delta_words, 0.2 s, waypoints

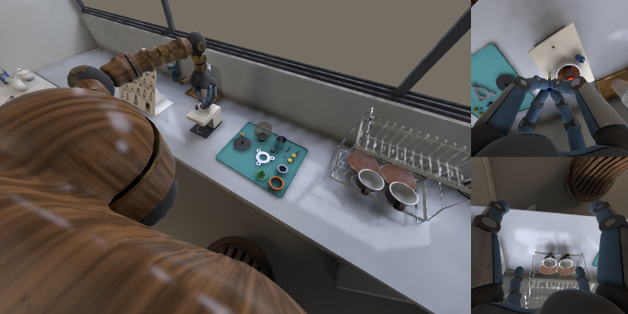R 574 352 -71, 0 100 0, -30 0 95, 195, tips 0 -110 179, 109 0 179, 0 109 179, -109 0 179. L -165 551 768, 0 100 0, -96 0 29, 11, tips 0 15 179, 15 0 178, 0 -16 178, -16 0 178. Base. Camera 1655, 0 82 57, 100 0 0

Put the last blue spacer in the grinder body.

R right 0m500500500r500500500 L left 1 down 5 near 1 close 11t500490495i487502493m502514492r513498493 B500500500
